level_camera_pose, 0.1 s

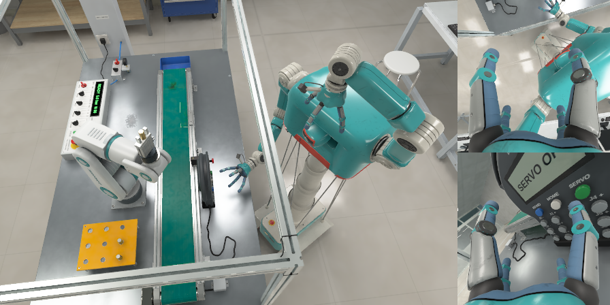R -2 1439 760, -76 3 -65, -4 99 10, 126, tips 0 -73 123, 73 0 123, 0 73 123, -73 0 123. L 294 745 625, 0 100 0, -60 0 80, 126, tips 0 73 123, 73 0 123, 0 -73 123, -73 0 123. Camera 1596, -1 84 55, 100 1 0
R499860440424503435496599510126t500500500i500500500m500500500r500500500 L573686406500600500440500580126t500500500i500500500m500500500r500500500

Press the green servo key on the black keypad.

hold
